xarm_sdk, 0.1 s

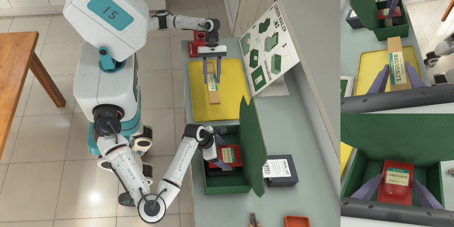R 497 -250 89, 53 0 -85, 0 -100 0, 98. L 484 122 128, 0 -64 -77, -100 0 0, 50. Base. Camera 288 -706 1179, -1 53 -85, 100 -4 -4
right.set_servo_cartesian([497.0, -250.3, 89.3, 180.0, -31.9, 0.0])
right.set_gripper_position(651)
left.set_servo_cartesian([484.0, 122.1, 128.0, 179.9, -40.1, -89.8])
left.set_gripper_position(329)
base.move(0.0, 0.0, 0.0)

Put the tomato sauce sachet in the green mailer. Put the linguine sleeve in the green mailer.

right.set_servo_cartesian([496.2, -249.6, 64.3, 180.0, -32.0, 0.0])
right.set_gripper_position(615)
left.set_servo_cartesian([483.8, 122.4, 128.6, 179.9, -40.1, -89.8])
left.set_gripper_position(297)
base.move(0.0, 0.1, 0.0)
